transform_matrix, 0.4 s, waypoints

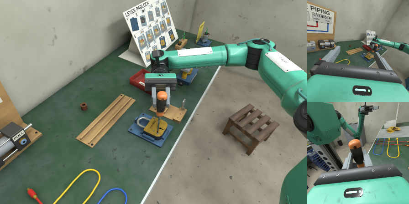R 455 -374 194, -22 97 -12, 97 22 -6, 32. L 506 68 316, 42 -90 -7, -89 -43 15, 110. Base. Camera 410 115 675, 10 -71 -70, -97 -21 7
right matrix: 0.036 0.974 -0.224 0.455 0.129 0.217 0.968 -0.374 0.991 -0.063 -0.118 0.194; gripper: 0.032
left matrix: 0.166 -0.892 0.420 0.506 -0.002 -0.426 -0.905 0.068 0.986 0.149 -0.072 0.316; gripper: 0.110
base: 0.000 0.000 0.000

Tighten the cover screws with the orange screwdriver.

right matrix: 0.036 0.974 -0.223 0.455 0.129 0.217 0.968 -0.374 0.991 -0.063 -0.118 0.192; gripper: 0.000
left matrix: 0.165 -0.892 0.420 0.506 -0.001 -0.426 -0.905 0.068 0.986 0.149 -0.071 0.316
